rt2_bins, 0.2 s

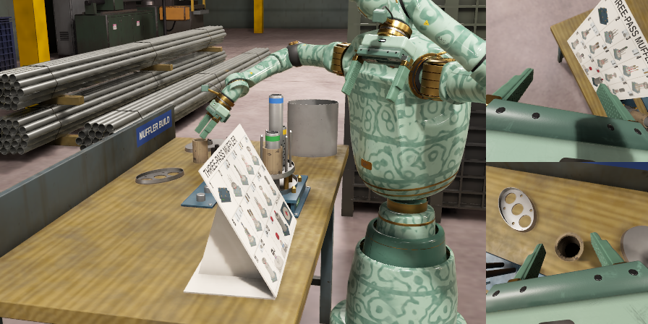R 530 -496 108, 64 -6 -77, -10 -100 0, 78. L 442 448 388, 50 16 -85, 30 -95 0, 110. Base. Camera 1129 1540 602, -33 -90 -28, -94 35 -1

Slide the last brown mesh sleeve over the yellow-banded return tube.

0 128 128 110 128 128 128 73 128 128 128 128 128 128 0 128 128 128
